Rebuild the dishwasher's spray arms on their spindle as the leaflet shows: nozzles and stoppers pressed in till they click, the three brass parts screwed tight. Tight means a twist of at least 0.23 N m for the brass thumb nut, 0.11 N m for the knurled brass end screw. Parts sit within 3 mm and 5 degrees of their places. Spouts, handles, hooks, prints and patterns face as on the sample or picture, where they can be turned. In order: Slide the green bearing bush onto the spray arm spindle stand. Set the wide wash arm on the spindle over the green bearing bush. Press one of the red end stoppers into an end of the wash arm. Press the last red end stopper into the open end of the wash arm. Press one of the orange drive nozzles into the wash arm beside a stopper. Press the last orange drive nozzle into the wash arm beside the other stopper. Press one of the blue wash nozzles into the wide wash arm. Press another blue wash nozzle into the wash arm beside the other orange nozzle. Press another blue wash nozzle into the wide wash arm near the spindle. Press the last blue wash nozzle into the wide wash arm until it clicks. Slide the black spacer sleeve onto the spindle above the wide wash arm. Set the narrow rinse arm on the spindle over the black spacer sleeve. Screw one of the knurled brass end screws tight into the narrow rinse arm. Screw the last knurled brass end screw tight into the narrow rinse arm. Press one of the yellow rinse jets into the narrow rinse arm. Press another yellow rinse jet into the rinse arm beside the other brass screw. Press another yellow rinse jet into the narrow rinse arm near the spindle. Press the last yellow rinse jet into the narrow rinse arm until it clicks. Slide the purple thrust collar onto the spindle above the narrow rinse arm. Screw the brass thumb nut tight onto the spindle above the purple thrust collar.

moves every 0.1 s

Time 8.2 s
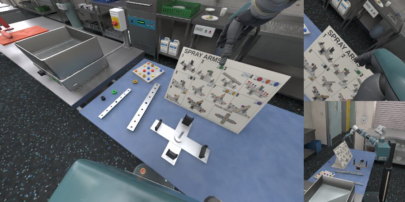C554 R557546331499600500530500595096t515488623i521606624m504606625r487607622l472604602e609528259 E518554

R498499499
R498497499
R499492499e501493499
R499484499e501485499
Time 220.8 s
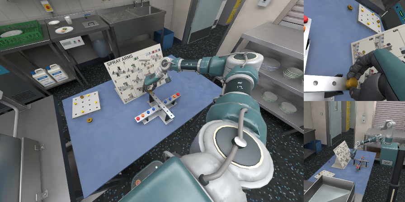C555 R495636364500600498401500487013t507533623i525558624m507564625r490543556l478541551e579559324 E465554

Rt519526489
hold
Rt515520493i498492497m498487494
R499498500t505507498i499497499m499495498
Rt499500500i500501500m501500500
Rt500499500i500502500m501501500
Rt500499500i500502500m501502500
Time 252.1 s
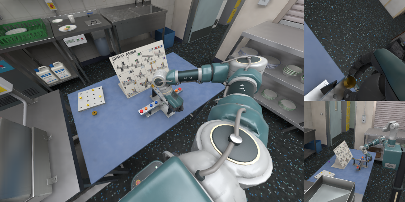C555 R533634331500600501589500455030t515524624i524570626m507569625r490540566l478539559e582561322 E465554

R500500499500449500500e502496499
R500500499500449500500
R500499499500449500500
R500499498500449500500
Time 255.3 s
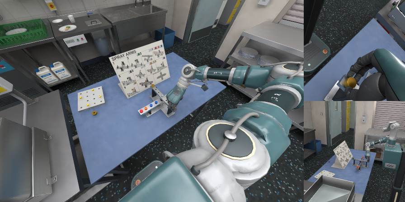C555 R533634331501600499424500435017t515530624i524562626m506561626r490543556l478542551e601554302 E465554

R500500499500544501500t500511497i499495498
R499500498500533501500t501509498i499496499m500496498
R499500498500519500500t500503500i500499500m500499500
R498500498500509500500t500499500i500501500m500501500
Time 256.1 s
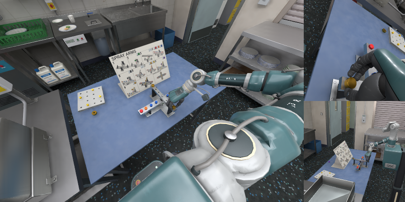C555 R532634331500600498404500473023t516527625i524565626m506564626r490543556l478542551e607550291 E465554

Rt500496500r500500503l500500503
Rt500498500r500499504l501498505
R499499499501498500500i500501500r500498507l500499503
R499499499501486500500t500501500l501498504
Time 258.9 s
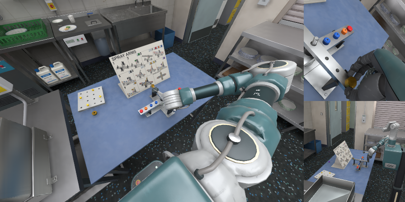C555 R532634331499600500562500578020t515529625i524564626m506564626r490540566l478539560e594558311 E465554

Rt500505500i500495500m500495500
R499499499500501500500t500503499i499498499m500498499
Rt500508498i499497499m500497498r500500498l501500498
Rt501512496i499495498m500495497r500500497
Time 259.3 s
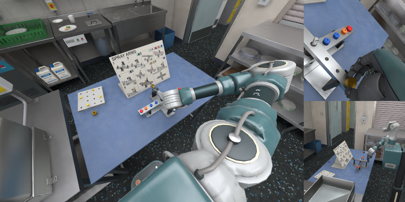C555 R532634331499600500563500578018t515530625i524562626m506563626r490540566l479539559e594558311 E465554

Rl501500497
R500500499500503500500t501513496i499493498m500493497r500500497
R500500499500516500500r500500497l501500497
R499500499500531500500r500500497e481502520
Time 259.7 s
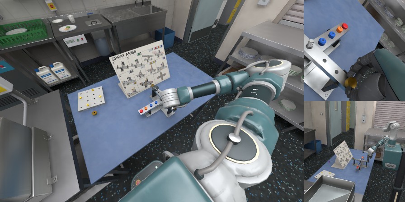C555 R532634332499600500570501572016t515531624i524561625m506562625r490540562l479539556e592559313 E465554

R498499499500544500500r500500497l500500498
R499499499501552500500r500500497l500500498
R500500498500556499500
R499499498500557500500t503512497r500501498l500501498
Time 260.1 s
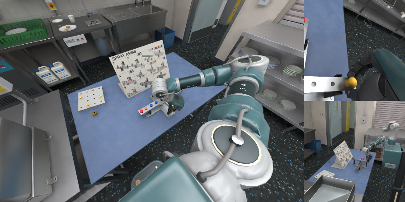C555 R533634331500600501599500510016t514531624i524561625m506562625r490540559l479539553e583560321 E465554

R499499498500557500500
R499499498500556500500
R499499499500556500500r499501499l500501499
R500499499500556500500e512496491
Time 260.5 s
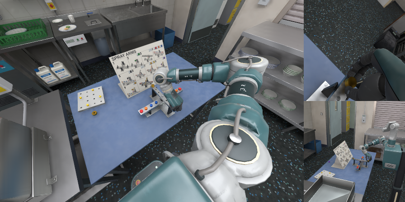C555 R533634331501600501569500427016t516531624i524562626m506562625r490541557l478541552e583561321 E465554

R500500499500556501500
R500500499500556501500r500501499l500501499
R500500499500556500500
R500499499500556500500
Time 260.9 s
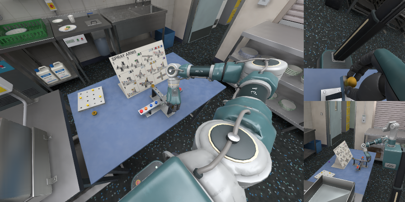C555 R533634331501600499495500400016t516531624i524562626m506562625r490542556l478542551e590559315 E465554

R500499498501556500500
R500499498501556500500
R500500499500556500500
R500500499500554501500e526488462
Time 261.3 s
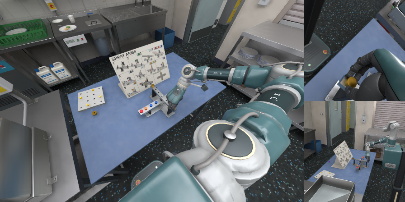C555 R533634331501600498424500435016t516531624i524562626m506562625r490542556l478542551e601554302 E465554

R500499499501545501500
R499499498501533501500t500509498i499495499m500495499r500501500
R498500498500519500500t500503499i500498499m500498499
R498500498500508500500t500499500i500501500m500501500r500499500
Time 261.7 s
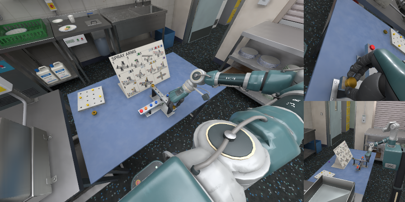C555 R532634331500600498404500471018t515530625i524562625m507562626r490543556l478542551e607550292 E465554

Rt501499500i500502500r500499500
Rt501499500i500503500m500502500
R499500498500500500500t501498500i500503500m500503500
Rt500495500i500506500m500506500r500500501l500499501
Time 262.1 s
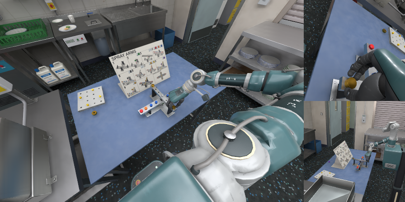C555 R532634331500600499404500472023t516527625i524565625m507565626r490542556l478542550e607549291 E465554

R499499499r500498503l500499503
Rt499498500r500499506l501497504
R499499499500498500500i499501500r500499504l501498505
R499500499500486500500r500500503
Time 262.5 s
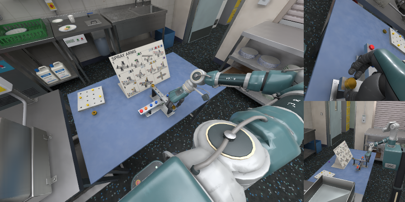C555 R532634331500600498405500470030t515524625i524569626m507570626r490540561l479539555e607550292 E465554

R499500499500471500500r500500502
R499500499500459500500r500500502l500500502
R499499499500452500500r500500502
R499499499500449500500r500500502l500500502
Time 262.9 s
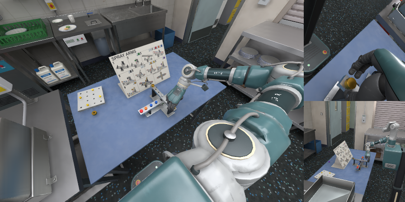C555 R532634331500600499432499427030t515524625i523569626m507570626r490540563l478539558e601554302 E465554

R499500499500449499500r500500502
R499500498500449499500r500500502l501500502e475508531
R500500498500448499500
R500499499501448500500
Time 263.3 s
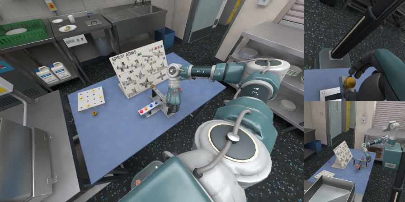C555 R533635331501600500508500400030t515524625i523569626m507570626r490540566l479539560e591559314 E465554

R500500498500449500500
R500499498500449499500e482504516
R500500498500449499500
R500500499501449500500
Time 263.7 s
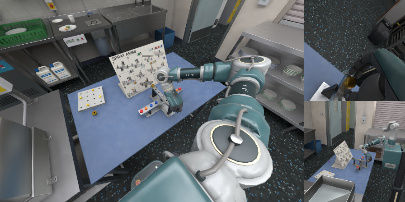C555 R533634331500600500567500426030t515524625i523569626m507570626r490540566l479539560e584560321 E465554

R500500498500449500500
R500499498500449500500
R500499499500449499500
R500500499501449500500e506495495
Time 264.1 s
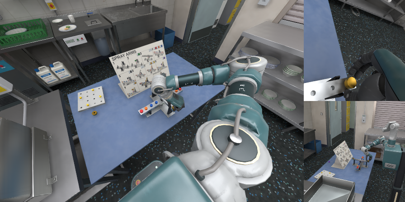C555 R533634331500600501600500499030t515524625i523569626m507570626r490540566l479539560e583561322 E465554

R500500499501449500500
R500499499500449500500
R500500498500451500500
R500499498500459500500
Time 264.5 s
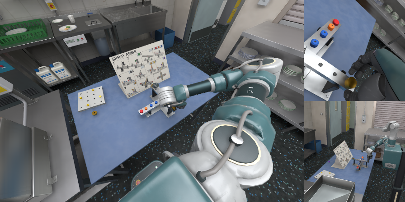C555 R533634331499600500581501559030t515524625i523569626m507570626r490540566l479539560e590559316 E465554

R499499499501470500500t500504500i500497500m500497500
R499499499501485500500t500507500i500494500m500494500
hold
R499499500500501500500t500506500i500494500m500494500
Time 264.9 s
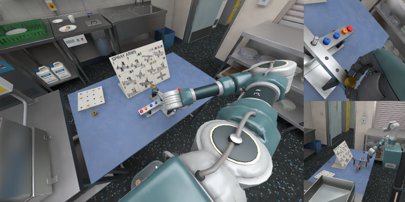C555 R532634331499600501562500578020t515530625i524564626m507564626r490540566l479539560e594558311 E465554

R499500500t500502499i500498499m500499499
Rt501506498i500497499m500498499r500500499l500500499
Rt502511497i500497499m500496498r500500497l500500497
Rt502513496i499495499m499495498
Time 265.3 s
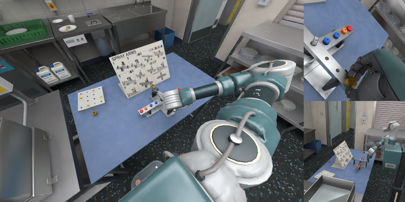C555 R532634331499600500563500578017t515531624i524563625m507563625r490540564l479539558e594558311 E465554

Rr500500497l501500497
R499499499500509500500i499494498m500494498r500500497l501501497
R499499499500524500500t502511497m500494498
R499500499500539500500r500500497l500500498
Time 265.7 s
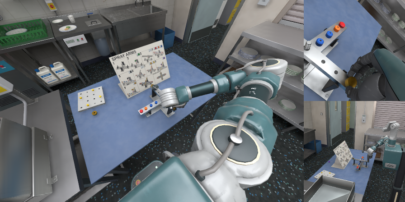C555 R532634332499600501574501567016t515532624i524563625m506563625r490540561l479540555e591559314 E465554

R499500499500549500500r500500497l500500498
R499499499500554500500
R499499498500556499500e484502513
R499499498500557499500r499501498l500501498
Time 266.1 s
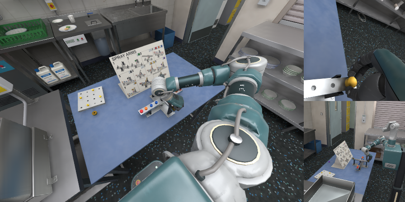C555 R533634331500600501600500500016t514531624i524562625m506563625r491540558l479540553e583561322 E465554

R499499499500557500500
R500500499500557501500
R500499498500556500500r500501499l500501499
R500499498500556500500
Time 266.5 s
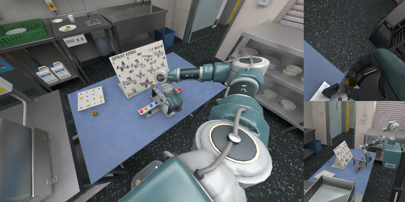C555 R533634331501600501561500421016t515532624i524563625m506563625r490541556l478541551e583561321 E465554

R500500498500556500500
R500500499500556501500r500502499
R500499498500556501500
R500499498500556500500
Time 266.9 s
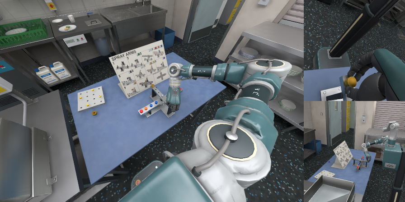C555 R533634331501600500484500401016t515532624i524563625m506562625r490543556l478541551e592559313 E465554

R500499498500556500500
R500499498500556500500
R500499498501555500500
R500500498501549500500
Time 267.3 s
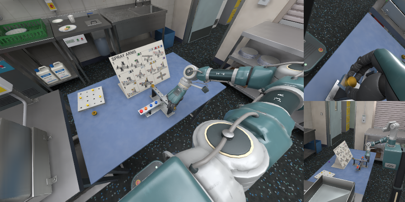C555 R533634331501600499418500442016t515532624i524563625m506562625r490543556l478541551e602553300 E465554

R499500498500539500500e518493470
R499499498500526501500t501506498i499497499m500498499
R498499498501513501500t501500500i500501500m500500501
R498500498501505500500t500499500m500501500
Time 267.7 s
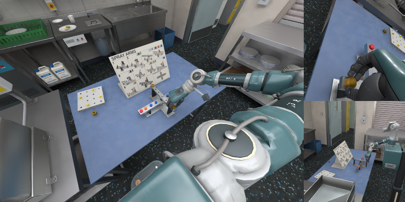C555 R532634331500600499404500472019t515530624i524563625m506563626r490543556l478541551e607550291 E465554

Rt500499500i500502500m500502500
Rt500499500i500503500m500503500
Rt501499500i500503500m500503500
Rt501496500i500504500m500504500r500498504l500500502
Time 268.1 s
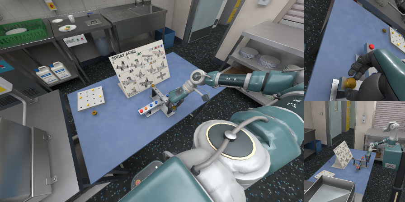C555 R532634331500600499404500472024t515527625i524566625m506566625r490543556l478541551e607550291 E465554

Rt501496500m500504500l500499503
Rr500498507l501498506
R500499499500492500500t500499500i500501500l500499503
R500499499500479500500r500500503
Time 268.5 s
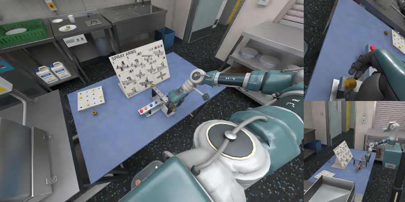C555 R532634331500600499405500469030t515524625i524569625m506569625r490541562l478540556e607550292 E465554

R499500499500465500500r500500502l500500502
R498500499500455500500r500500502
R498500499500450499500r500500502
R499499499500449499500r500500502l500500502
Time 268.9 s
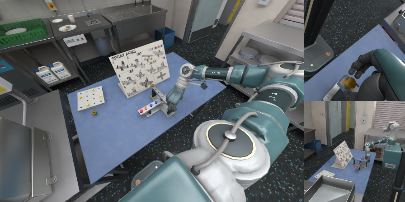C555 R532634331500600500446500416031t515524625i524569625m506569625r490541565l478540558e600554304 E465554

R499499499500449499500e475510532
R500500498500448499500
R500500498500448499500l501500501
R500500498500449499500e477506522
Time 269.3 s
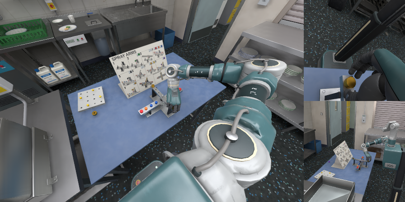C555 R533635331501600500517500402031t515524625i524569625m506569625r490541566l479540559e590559315 E465554

R500499498500449500500
R500499499500449500500
R500500498500449499500
R500500498500449499500
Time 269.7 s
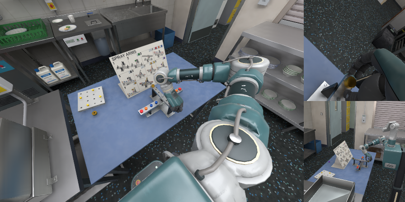C555 R533634331500600501579500439031t515524625i524569625m506570625r490541566l479540560e583561321 E465554

R500500499500449500500
R500500499500449500500e499497501
R500500499501449500500
R500499499501449500500
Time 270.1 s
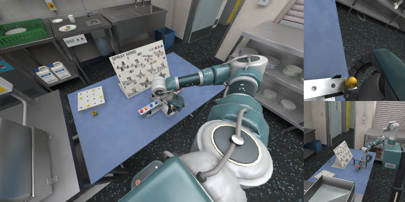C555 R533635331499600501600501499031t515524625i524569625m506570625r490541566l479540560e583560322 E465554

R500499498500449500500
R500499499500449500500
R500500499500454500500
R500499499501464500500
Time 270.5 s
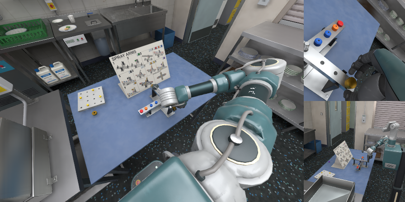C555 R533634331499600500576501565031t515524625i524569625m506570625r490541566l479540560e591559315 E465554

R499499499501478500500t500506500i500495500m500494500
Ri500490500m500490500
Rt500506500i500493500m500495500
R499500499500502500500t500505500i500495500m500495500
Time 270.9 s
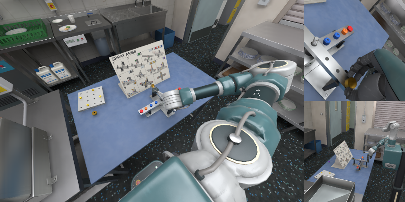C555 R532634331499600501562500578019t515529625i524562625m506563626r490541566l479540560e594558311 E465554

Rt500506498i499498499m500497498
Rt501517494i498493497m500491496r500500497l500500498
Rt503527489i498488495m499486493
Rt503529488i498486495m499485493r500500497l501500497
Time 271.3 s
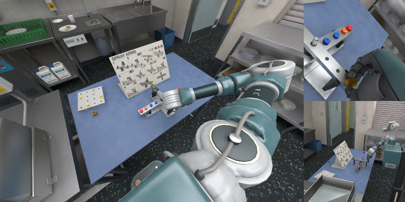C555 R532634331499600501563500577015t515532624i524561625m506562625r490541564l479540558e594558311 E465554

R500499499500508500500r500500497
R500499499500523500500i497486495m500485493l501500498
R499499499500538500500r500500497l500500498
R498499499500549500500r500500497l500500498e474503523
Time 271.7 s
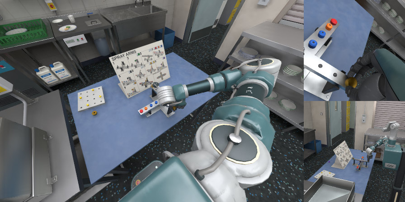C555 R533634332499600501583501556015t515532624i524561625m506561625r490540561l479540555e589560317 E465554

R498499499500555500500
R499499499500557499500r500501497l500501498
R499499498500557500500
R499499498500556500500
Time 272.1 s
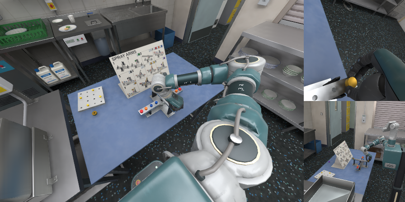C555 R533635331500600501595500470015t515532624i524561625m506562625r491541558l479541553e582561322 E465554

R499499498500556500500r499501498l500501498
R499499498500556500500
R500499498500556501500
R500499498501556501500
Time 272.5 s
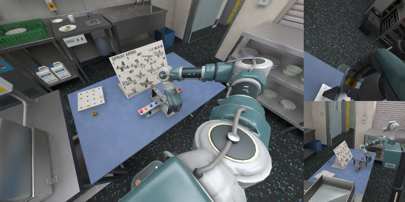C555 R533635331501600500544500410015t515532624i524561625m506561625r490542556l478542551e585561320 E465554

R500500499500556500500
R499500499500556500500
R499499499500556500500
R500499499501556500500
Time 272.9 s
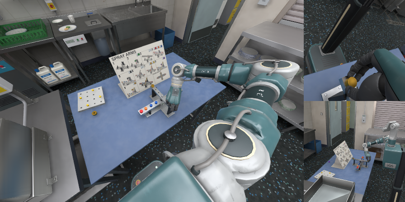C555 R533635331502600499465500406015t516532624i524561625m506561625r490542556l478542551e594558311 E465554

R500499499501556500500t502520493i498489496m500488495r500502499
R500500499501556501500t502519494m500489496e528487462
R500500499501550501500t502521493m500488495r500501500
R500499499500539501500
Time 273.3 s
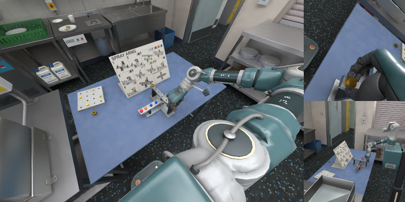C555 R533634331501600499410500455015t516531624i524561625m506561625r490543556l478542551e604551297 E465554

R499499499500525500500m499489495
R499500499500511500500t502522492
hold
Rt503526490i498488496m500487494
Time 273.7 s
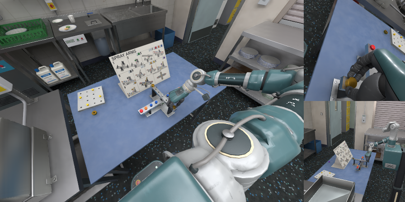C555 R533634331500600499405500470015t515531624i524560625m506561625r490543556l478542551e607549292 E465554

Rt504528488i498486495m500485493
R498499499500501500500t502515496i499493498m500492497
R498499499500502500500t500499500i499500500m499500500e502503498
R498499499501503500500i499501500m499501500
R499500499501504500500t500499500i499502500m499502500
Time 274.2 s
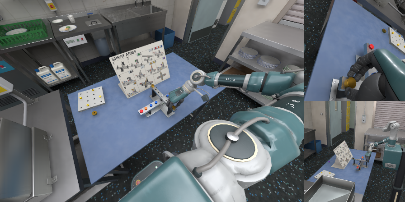C555 R532635331500600499404500473019t515528624i524562625m506562625r490543556l478542551e607551291 E465554

R499500498500496500500t500499500i500502500m500503500
R499500499500481500500t500498500i500503500m500503500
R499500499500467500500t500495500i500506500m500506500r500498504l500500502
R499500500500457499500i500505500m501505500l500499503
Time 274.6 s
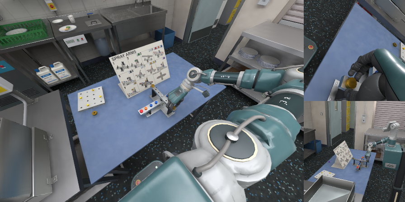C555 R532635331500600499417500444027t515525624i524567625m505567625r490542558l478541552e605552296 E465554

R499499499500453499500t500498500r500498507l501498506
R499499499500451499500
R499500498500451500500r500500504l500500503
R499500498500451500500r500500502l500500502
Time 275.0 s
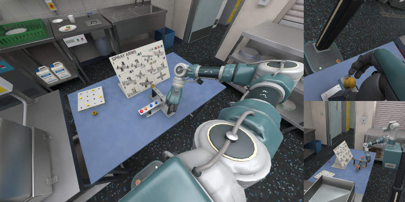C555 R533635331500600500473500404030t515524624i524569625m506570625r490541564l478540557e596557309 E465554

R500500498500451499500r500500502l500500502
R500499499500451499500
R500499499500457499500r500500501e481503518
R500499498500466499500l500499501
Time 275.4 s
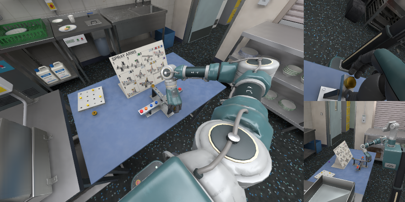C555 R533635331501600500537500407030t515524624i524569625m506570625r490541565l478540559e587560318 E465554

R500499499500479500500t500505500i500495500m500495500
R500500499500492500500i500490500
R500500499501500500500t500505500i500495500m500494500
Rt500505500i500495500m500494500
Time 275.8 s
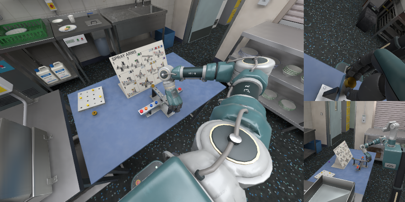C555 R533635331501600501548500412020t515529625i524563626m506564626r490541566l478539560e585560319 E465554

R499499499500501500500t500500499i500499500m500497500
Rt501508497i499494498m500497498r500500499l501501499
Rt502517494i498490496m499493496r500500497l501500497
R500500499t502523493i498488496m499490495
